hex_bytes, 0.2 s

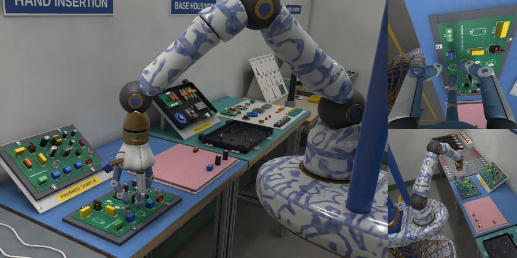R -116 460 839, 0 100 0, -41 0 91, 24, tips 0 -20 146, 17 10 147, -17 10 146. Base. Camera 510, 2 31 95, 100 -5 0

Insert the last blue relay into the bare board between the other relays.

6189587EB800809A6FD12800800800800800800800800800800800800
